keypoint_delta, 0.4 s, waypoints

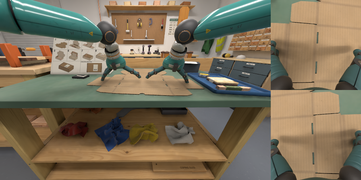R 167 150 468, 0 87 50, 100 5 -8, 126, tips 0 -102 126, 12 100 130, -12 102 129. L -80 149 488, 9 86 50, 99 -6 -9, 126, tips 0 102 125, 12 -101 129, -12 -102 129. Base. Head 0 24. Camera 1011, 0 41 91, 100 0 0

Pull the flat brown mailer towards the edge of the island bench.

R484502415488498490488504508t500500500i500501499m500501500 L476503398495497512494502490t500501500i500499499m500500500 B500500500 E500499
